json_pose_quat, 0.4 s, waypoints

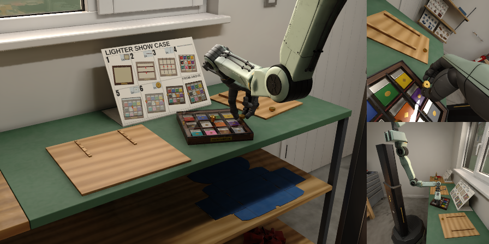R 232 -456 53, 0 1 -100, -87 -50 0, 21, tips 19 36 149, 31 76 150, 8 77 150, -13 50 70. Base. Camera 339 965 629, 7 -91 -40, -100 -8 1
{"arm": {"position": [0.232, -0.456, 0.053], "rotation": [0.002, -0.865, 0.501, 0.003], "gripper": 0.021, "thumb": [0.019, 0.036, 0.149], "index": [0.031, 0.076, 0.150], "middle": [0.008, 0.077, 0.150], "ring": [-0.013, 0.050, 0.070]}, "base": [0.000, 0.000, 0.000]}

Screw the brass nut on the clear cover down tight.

{"arm": {"position": [0.232, -0.455, 0.052], "rotation": [-0.002, -0.978, 0.209, 0.000], "gripper": 0.027, "thumb": [0.019, 0.033, 0.149], "index": [0.031, 0.078, 0.150], "middle": [0.008, 0.079, 0.150], "ring": [-0.013, 0.049, 0.074]}}
